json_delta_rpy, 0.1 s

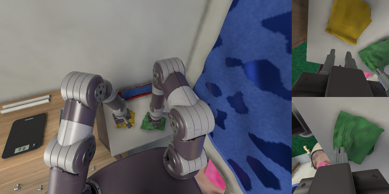R 326 -203 68, -1 0 -100, 98 -20 -1, 2. L 387 -19 111, 5 -3 -100, 8 -100 3, 30. Base. Head -20 52. Camera 13 -27 826, 58 -21 -79, -34 -94 0

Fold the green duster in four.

{"right": {"position": {"x": 3.1, "y": -3.5, "z": 8.6}, "rotation": {"roll": 0.1, "pitch": 0.0, "yaw": 0.8}, "grip": 0.00}}
